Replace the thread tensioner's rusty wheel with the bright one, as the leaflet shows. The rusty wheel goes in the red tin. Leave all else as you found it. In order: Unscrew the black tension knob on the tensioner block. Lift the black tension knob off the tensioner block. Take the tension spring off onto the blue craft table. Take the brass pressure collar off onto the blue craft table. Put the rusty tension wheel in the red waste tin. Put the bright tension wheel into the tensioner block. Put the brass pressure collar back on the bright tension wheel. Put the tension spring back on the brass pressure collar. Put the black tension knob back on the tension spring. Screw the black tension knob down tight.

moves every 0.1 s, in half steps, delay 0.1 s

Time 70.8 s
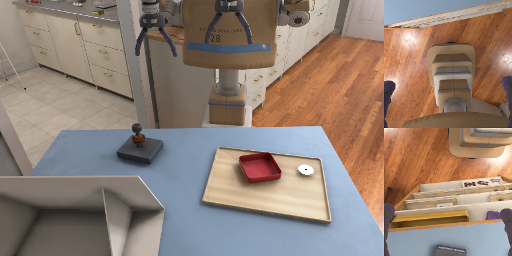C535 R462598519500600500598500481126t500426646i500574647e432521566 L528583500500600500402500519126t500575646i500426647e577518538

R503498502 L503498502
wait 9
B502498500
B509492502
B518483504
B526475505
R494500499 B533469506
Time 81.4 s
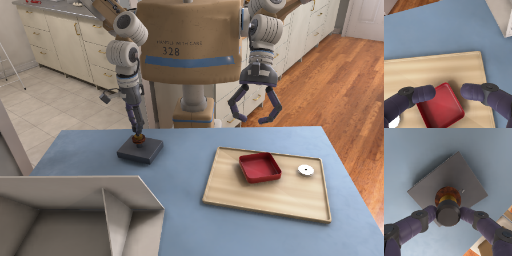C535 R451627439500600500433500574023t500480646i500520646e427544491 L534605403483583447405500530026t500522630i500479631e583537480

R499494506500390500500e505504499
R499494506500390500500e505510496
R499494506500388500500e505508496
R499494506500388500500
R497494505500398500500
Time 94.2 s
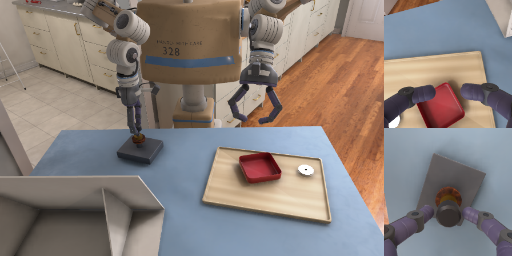C535 R451627439500600500496500400031t500476646i500524646e427549489 L534605403483583447405500530027t500522630i500479631e583537480

R500498504498496499500t500504500i500496500
Rt500499500i500496500
R497498505500498500500t500503499i500495499
R497498505500490500500t500509497i500486495
R497498505500452500500t500516494i500478491
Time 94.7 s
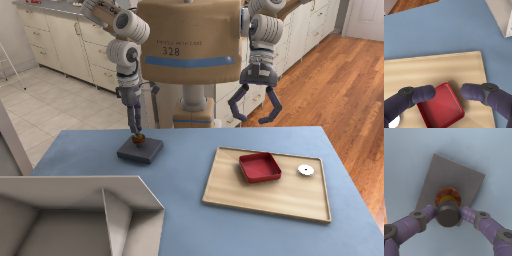C535 R451627439500600500499500400027t500478646i500522647e427549489 L534605403483583447405500530027t500522630i500479631e583537480

R497496505500414500500t500516494i500477490
R498496503500394500500i500477490
R498496503500388500500i500477491
R498496503500386500500
R498494503500388500500t500516494
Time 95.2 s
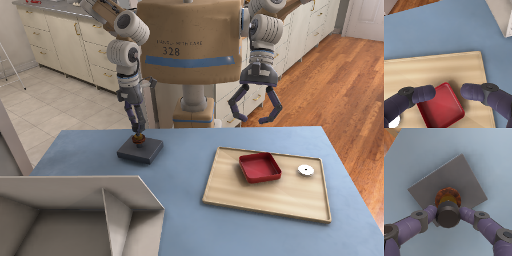C535 R451627439500600500579501439024t500480645i500520646e428545491 L534605403483583447405500530027t500522630i500479631e583537480

R498494503498390499500e503500499
R499496502498388499500
R499496502501390498500e505508496
R499494502500388500500
R501496503500388500500e507506497
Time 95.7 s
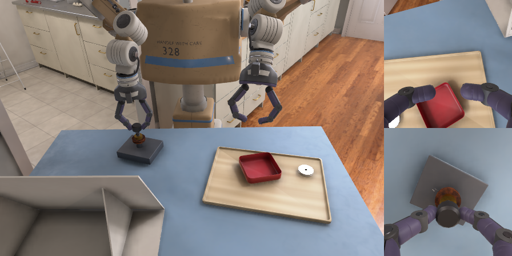C535 R451627439500600501597500525024t500480645i500520646e427544491 L534605403483583447405500530027t500522630i500479631e583537480

R501496503498386499500e505508496
R501496503500388500500
R502494504500386500500e507504500
R502494504500388500500e505508496
R502496504499390497500e503508495
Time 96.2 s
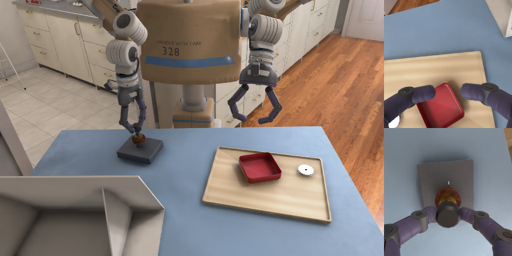C535 R450627439500600500529500596024t500480646i500520646e427544491 L534605403483583447405500530027t500522630i500479631e583537480

R504496505498388499500
R503496507500388500500e507502500
R503494507500388500500e508508495
R503496507501386498500e506510494
R503496507501390498500e504506498
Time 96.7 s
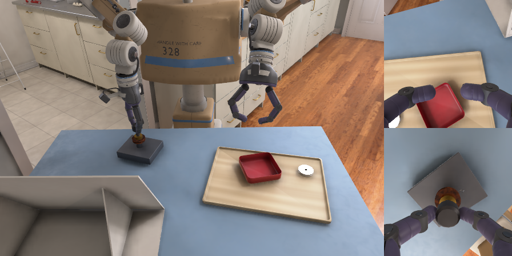C535 R450627439500600500434500575024t500480646i500520646e427544491 L534605403483583447405500530027t500522630i500479631e583537480

R502496508500388500500e507504497
R502496508500390500500e507506497
R502496508500386500500e507506497
R500496507501388498500
R499496509501398498500
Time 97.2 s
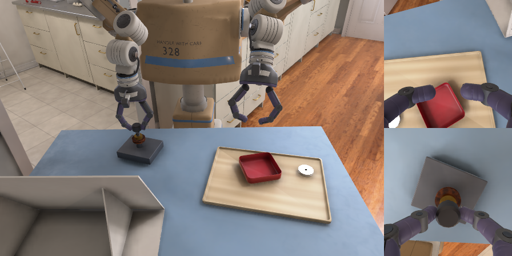C535 R451627439500600500402500482024t500480645i500520646e428543492 L534605403483583447405500530027t500522630i500479631e583537480

R498496508500434500500
R498496508500476500500
hold
hold
Rt500511496i500482493
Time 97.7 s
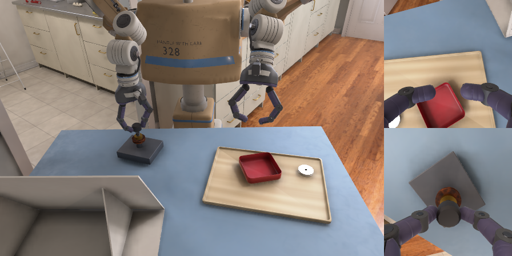C535 R451627439500600500417500445024t500480645i500520646e428541493 L534605403483583447405500530027t500522630i500479631e583537480

Rt500504499i500494498
R498496508500504500500t500499500i500501500
R499496506500512500500t500497500i500503500
R497498505502550501500t500495500i500504500
R498498503500588500500
R498500503500608500500
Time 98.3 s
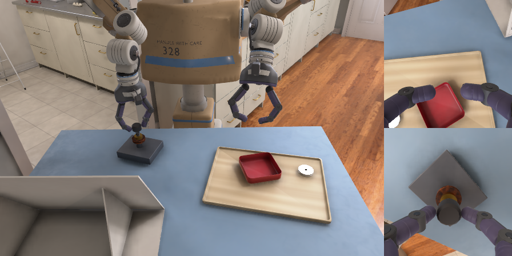C535 R451627439500600500403500475033t500475646i500525647e428543492 L534605403483583447405500530027t500522630i500479631e583537480

R498500503500614500500t500498500
R499500506500614500500
R497498505500610500500
R497498505500612500500e505518491
R498500503500612500500e509508496
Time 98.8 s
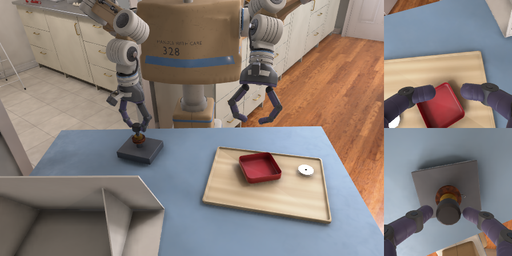C535 R451627439500600500429500570036t500473646i500526647e426548489 L534605403483583447405500530027t500522630i500479631e583537480

R500498504500612500500e510502499
R500498504500612500500
R497498505500610500500e507506497
R497498505500612500500e507500500
R498498503500612500500e507502500
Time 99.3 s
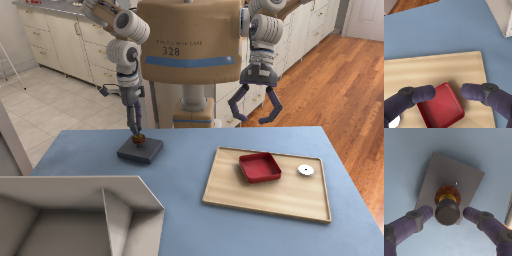C535 R451627439500600500523500597036t500473646i500526647e427548489 L534605403483583447405500530027t500522630i500479631e583537480

R498498503500612500500e505506499
R497498505500612500500e505504499
R499498506500612500500e505504499
R500498504500612500500e505506499
R498498503500612500500e505504499
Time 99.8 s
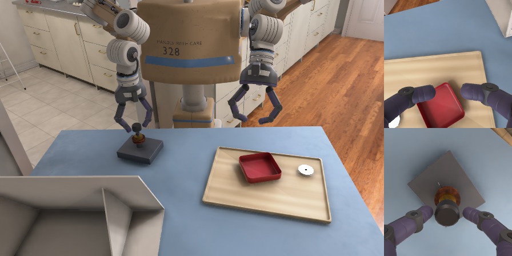C535 R451627439500600500595500531036t500473646i500526647e427548489 L534605403483583447405500530027t500522630i500479631e583537480

R498498503500612500500
R498498503500612500500e505506499
R497500505500612500500e504502500
R497498505500614500500e504502500
R500496504498610499500e503504499
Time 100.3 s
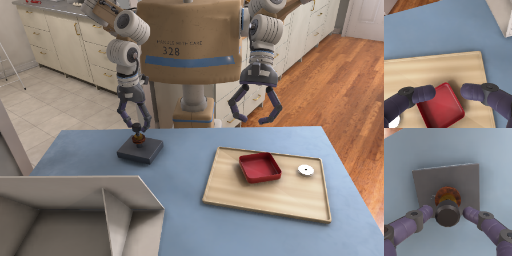C535 R451627439500600500569500427036t500473646i500526647e427548489 L534605403483583447405500530027t500522630i500479631e583537480

R500496504498612499500e501504498
R497498505500612500500e504504498
R497498505500606500500
R498498503500566500500
hold
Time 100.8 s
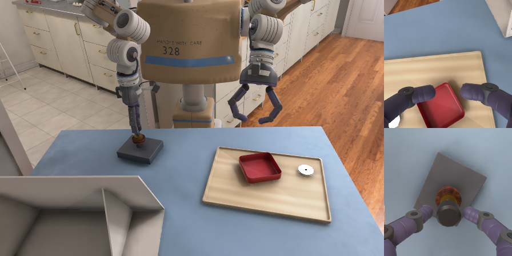C535 R451627439500600500497500400036t500473646i500526647e427549489 L534605403483583447405500530027t500522630i500479631e583537480

R498498503500504500500
hold
hold
R499500506t500504500i500494500
R499500506498498499500
R497498505498496499500t500504500
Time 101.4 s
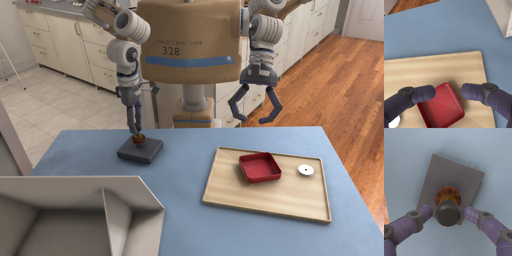C535 R451627439500600500495500400032t500475646i500524647e427549488 L534605403483583447405500530027t500522630i500479631e583537480

Rt500504500i500494499
R498498503500498500500t500504500i500499499
R500498504500498500500t500499500i500498499
R500498504500498500500t500505498i500490497
R498498503500490500500t500511496i500480493
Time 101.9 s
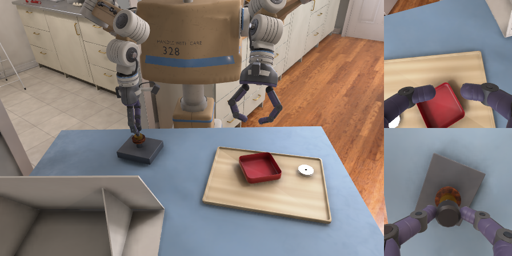C535 R451627439500600500498500400027t500478646i500522647e427549489 L534605403483583447405500530027t500522630i500479631e583537480

R497498505500452500500t500516494i500474490e509490505
R499496506500412500500i500476490
R499494506500392500500t500516494
R497494505501390498500
R497494505500390500500
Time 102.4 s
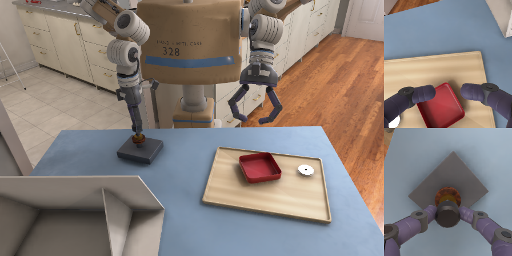C535 R451627439500600500558500418023t500480645i500519646e427545491 L534605403483583447405500530027t500522630i500479631e583537480

R498494503498390499500e506496501
R498494503498390499500e504502498
R498494503500388500500e504506498
R500494504500388500500e508504498
R500494504500390500500e508504498
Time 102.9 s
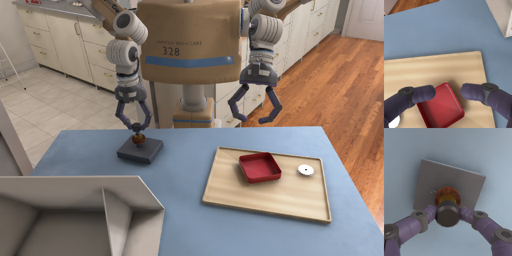C535 R451627439500600500600500506023t500480645i500519646e427544491 L534605403483583447405500530027t500522630i500479631e583537480

R500494504500388500500e505504499
R500494504500386500500e508504498
R501494503500388500500
R501494503500388500500e507502500
R500494504498388499500e503508495
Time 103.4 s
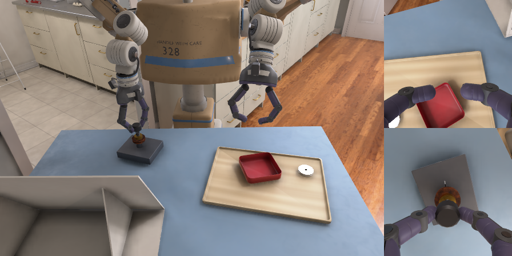C535 R451627439500600500548500588023t500480646i500519646e428543491 L533605403483583447405500530027t500522630i500479631e583537480

R500494504500388500500
R501494505500390500500e507504500
R501494505500388500500
R501494505501388498500e505506496
R501494505500388500500e506508494
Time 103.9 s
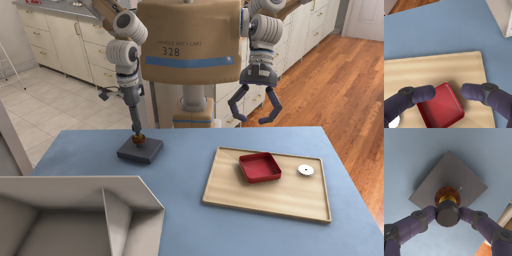C535 R451627439500600500450500587023t500479646i500519646e428543492 L533605403483583447405500530027t500522630i500479631e583537480

R501494505500386500500e505508496
R501494505500386500500
R501494505501388498500e505504499
R500494507501388498500e502508497
R500494507500388500500
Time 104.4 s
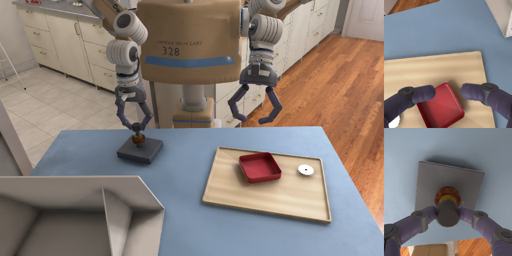C535 R451627439500600500400500502023t500480645i500519647e428543491 L534605403483583447405500530027t500522630i500479631e583537480

R500494507500396500500
R500494507500434500500
R499494506
hold
hold
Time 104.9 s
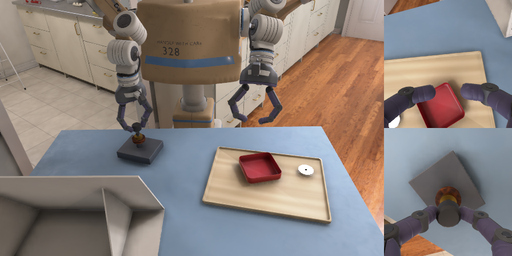C535 R451627439499600500417500445023t500480645i500520647e429541493 L534605403483583447405500530027t500522630i500479631e583537480

Rt500508498i500487496
Rt500501500i500499500
R499494506501504498500t500498500i500502500
R499496506500512500500t500496500i500504500
R497498505500548500500t500493500i500505499
R498498503500588500500t500495500i500504499
R498500503500608500500
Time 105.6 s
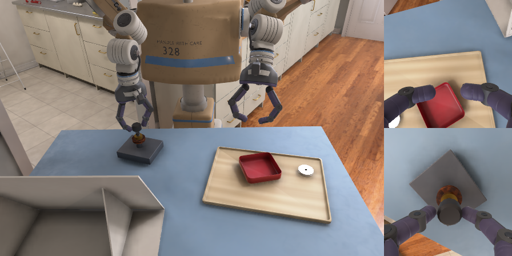C535 R451626439500600500406500467034t500475646i500525647e428543492 L534605403483583447405500530027t500522630i500479631e583537480

R498500503500610500500i500501500e500532484
R498500503500612500500
R498498503500614500500
R497498505500612500500e507512492
R499500506500612500500e507504497
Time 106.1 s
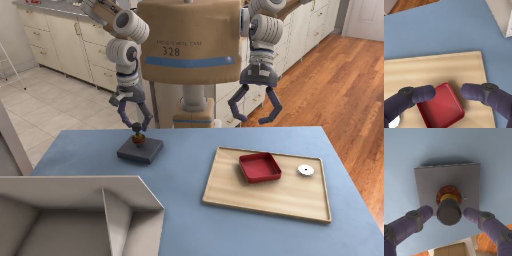C535 R451627439500600500422500563037t500473646i500527647e426548489 L534605403483583447405500530027t500522630i500479631e583537480

R497498505500612500500e510498499
R497498505500612500500
R500498504500610500500e508506498
R498500503502612501500e512504500
R498498503500612500500e510502499
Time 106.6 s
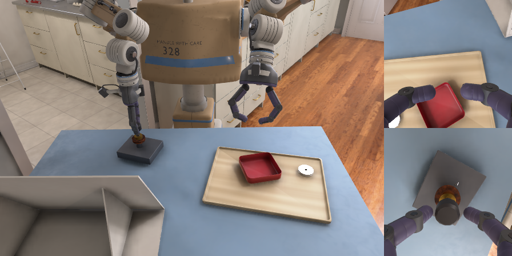C535 R451627439500600500513500599037t500473646i500527647e427548489 L534605403483583447405500530027t500522630i500479631e583537480

R500496504500612500500e505504499
R499498506500614500500e505504499
R497498505500612500500e505504499
R498498503500610500500e504506498
R498498503500612500500e507506497
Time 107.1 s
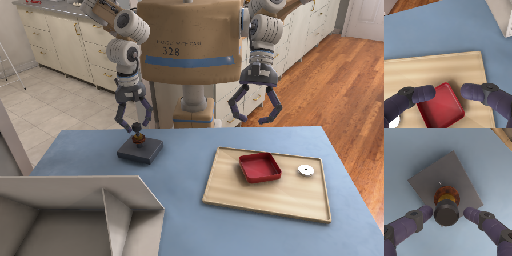C535 R451627439500600500591500541037t500473646i500527647e427548489 L534605403483583447405500530027t500522630i500479631e583537480

R498498503500614500500e507506497
R497498505500614500500e505506499
R499498506500612500500e505504499
R497498505500614500500e503504499
R498498503500610500500e505504499
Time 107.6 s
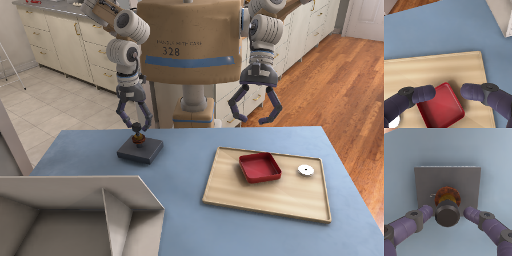C535 R451627439500600500582500442037t500473646i500527647e427548489 L534605403483583447405500530027t500522630i500479631e583537480

R498498503500610500500e505504499
R500498504500612500500e505504499
R498498503500604500500
R498498503500568500500
R499498506498526499500
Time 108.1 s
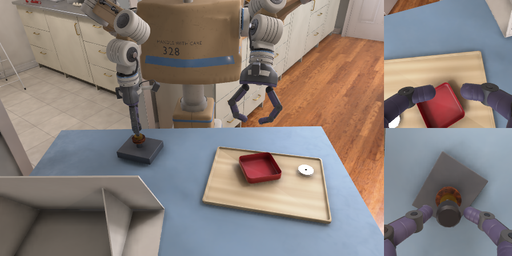C535 R451627439500600500500500400037t500473646i500527647e427549489 L534605403483583447405500530027t500522630i500479631e583537480

R499498506
hold
Rt500504500i500495500
R498498503500498500500
Rt500504500i500495500
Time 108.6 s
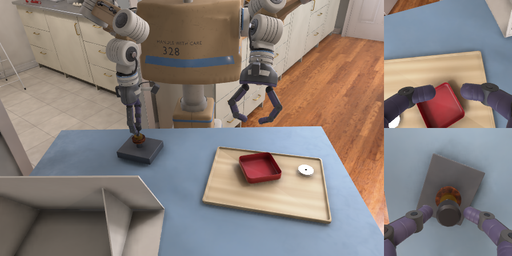C535 R451627439500600500495500400033t500475646i500525647e426549489 L534605403483583447405500530027t500522630i500479631e583537480

R500498504500498500500t500504500i500494500
R500498504500496500500t500504500i500495500
Rt500500501i500499499
R497498505500498500500t500505498i500490496
R497498505500498500500t500512495i500481492
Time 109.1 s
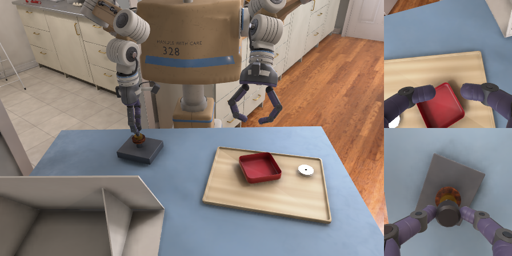C535 R451627439500600500497500400027t500478647i500522647e427549489 L534605403483583447405500530027t500522630i500479631e583537480

R497498505500490500500t500516493i500475490
R497498505500454500500
R497496505500414500500t500515494
R497494505500392500500e507478511
R498494503498390499500
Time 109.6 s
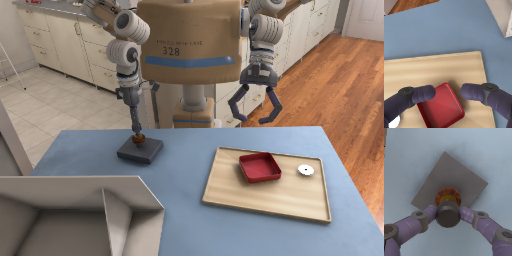C535 R451627439500600500539500408023t500480645i500519646e427546490 L534605403483583447405500530027t500522630i500479631e583537480

R498494503498388499500
R498494503500388500500e508498502
R498494503500390500500e508506498
R500494504500388500500e507506497
R500492504500388500500
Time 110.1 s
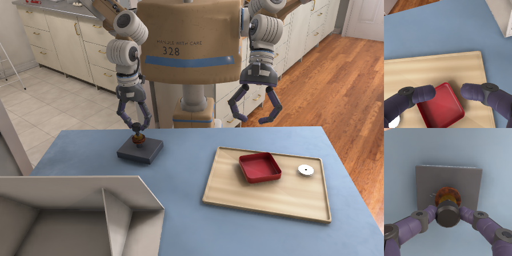C535 R451627439500600500599500485023t500480645i500519646e427544491 L534605403483583447405500530027t500522630i500479631e583537480

R500492504500388500500e508504498
R501492503500388500500e507508497
R501492503500388500500e508506498
R501492503500386500500e509502501
R501492503498388499500e505502499
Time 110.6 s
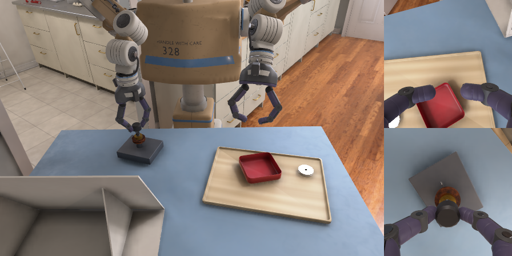C535 R451627439500600500565500576023t500480645i500519646e428544491 L533605403483583447405500530027t500522630i500479631e583537480

R502492504498386499500e505502499
R501492505500390500500e505504499
R501492505500388500500e507504500
R501492505500390500500e507502500
R501492505500388500500e507502500
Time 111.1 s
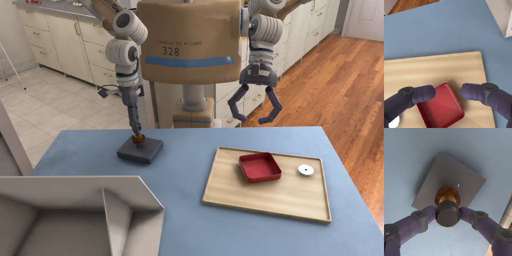C535 R451627439500600500469500595023t500480645i500519646e427543492 L534605403483583447405500530027t500522630i500479631e583537480

R501492505500388500500e505504499
R501492505501388498500e505504499
R501492505501388498500e507502500
R500496504500388500500e505506499
R498500503500386500500e504508498
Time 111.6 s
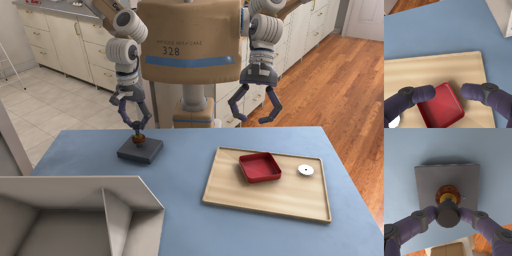C535 R451626439500600500403500522022t500480645i500519646e428543492 L534605403483583447405500530027t500522630i500479631e583537480

R498500503500390500500
R498498503500396500500
R497496505500432500500
hold
R498498503499496497500
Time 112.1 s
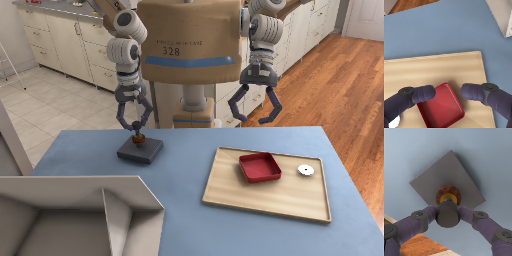C535 R451626439499600500416500445022t500480645i500519646e429541493 L534605403483583447405500530027t500522630i500479631e583537480

hold
hold
hold
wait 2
R499496502
hold
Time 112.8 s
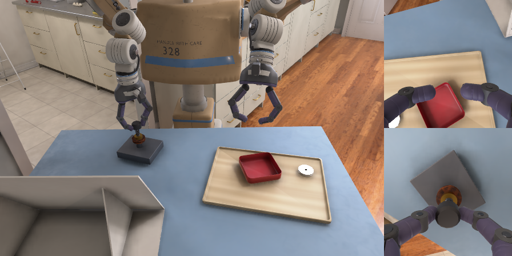C535 R451626439500600500416500445022t500480645i500519646e428541493 L534605403483583447405500530027t500522630i500479631e583537480

hold
hold
R498488503
R498478503
R498472503
R497470505 L495498504
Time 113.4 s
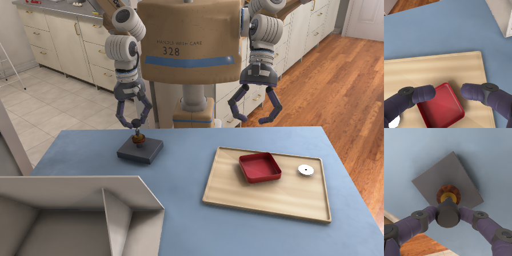C535 R451622439500600500416500445022t500480645i500519646e429539494 L534605403483583447405500530027t500522630i500479631e583537480

R488464504 L477502512500506500500
R476460504 L454506521500512500500
R448470506 L429508532500518500500
R421488506e457496502 L413512539500524500500
R405498506e446500500 L402516542500526500500
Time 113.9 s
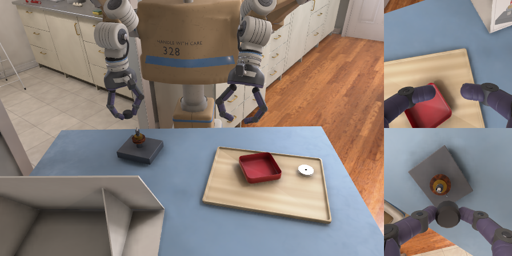C535 R441615440500600500416500445022t500480645i500519646e423535497 L520608408477583449409500542027t500522630i500479631e578537479

R398500506e447500503 L401516543500526500500
R395498507e449498507 L399514544500528500500
R399500509e453504504 L402516546500528500500
R404500508e456512499 L400516545501528503500
R417498506e464518494 L404516543501526503500
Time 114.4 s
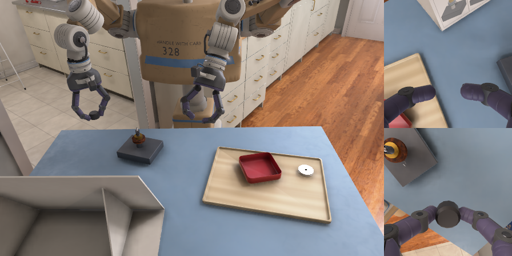C535 R415616441501600500416501445022t500480645i500519646e408535499 L494612420465583456422500562027t500522630i500479631e565539476

R434498505e474518493 L403516544500528500500
R457498505e486516492 L404514543500528500500
R481498505501500503500 L404516543499526502500
L406516544499526502500
R502498504 L409514543499526502500
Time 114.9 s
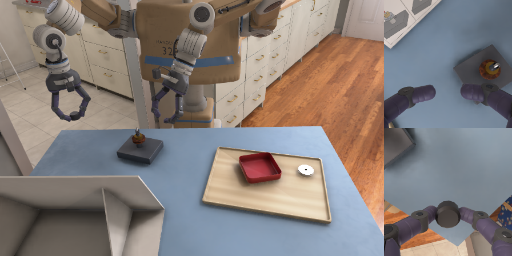C535 R404616441500600500416500445022t500480645i500519646e403537499 L468618431456583466439500580027t500522630i500479631e548543475

L410516541500526500500
L428520534500522500500
L448524525499516502500
L473530514501508503500
L490530508
